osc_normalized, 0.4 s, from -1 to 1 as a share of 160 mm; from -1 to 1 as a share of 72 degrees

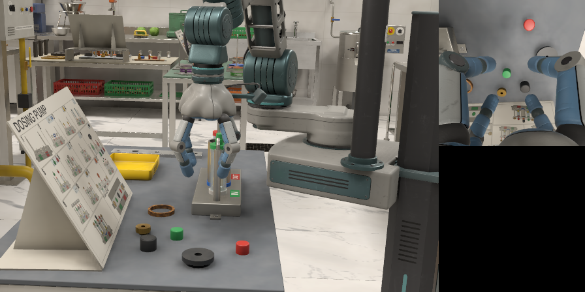R 164 425 162, 0 -1 -100, 28 96 -1, 69, tips 0 -44 157, 44 0 158, 0 44 157, -44 0 157. Base. Camera -407 1343 463, 49 -84 -24, -86 -51 3

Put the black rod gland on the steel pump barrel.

[-0.205, 0.424, -0.238, 0.000, 0.000, 0.000, 0.14, 0.000, 0.000, 0.000, 0.000, 0.000, 0.000, 0.000, 0.000, 0.000, 0.000, 0.000, 0.000, 0.000, 0.000, 0.000]
